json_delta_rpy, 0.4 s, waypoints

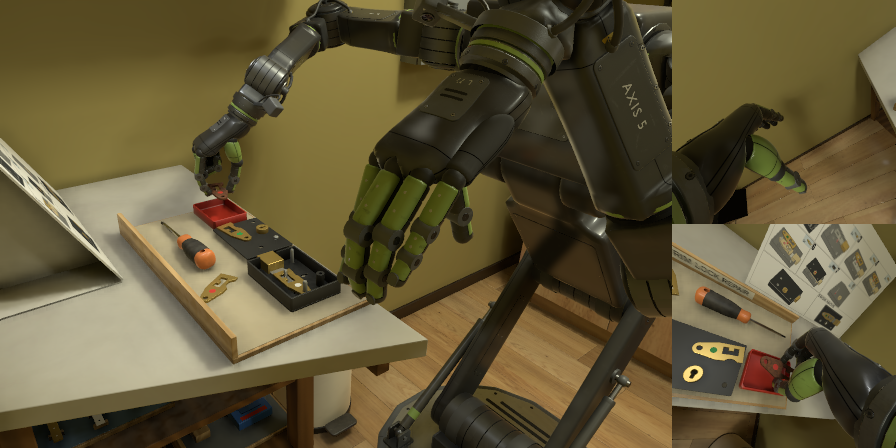R 429 -404 70, 0 0 -100, 97 -25 0, 15, tips 14 26 124, 15 66 125, 6 45 63, -10 43 56, -22 42 51. L 558 224 265, 0 0 -100, -100 0 0, 96, tips 15 12 123, 21 -106 124, 4 -106 125, -13 -107 122, -28 -104 102. Base. Camera 833 482 470, -55 -71 -44, -80 60 2

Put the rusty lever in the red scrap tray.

{"right": {"position": {"x": 1.0, "y": 0.2, "z": -9.3}, "rotation": {"roll": 0.0, "pitch": 0.1, "yaw": -0.5}, "grip": 0.00, "thumb": {"thumb_x": 1.3, "thumb_y": 10.5, "thumb_z": -2.2}, "index": {"index_x": 1.3, "index_y": -9.6, "index_z": -2.6}, "middle": {"middle_x": 0.0, "middle_y": 0.0, "middle_z": -0.1}, "ring": {"ring_x": -0.1, "ring_y": 0.3, "ring_z": -0.1}, "little": {"little_x": 0.4, "little_y": 0.0, "little_z": -0.1}}, "left": {"position": {"x": -0.1, "y": 0.0, "z": 0.0}}, "base": {"forward": 0.0, "left": 0.2, "turn_left": 0.0}}
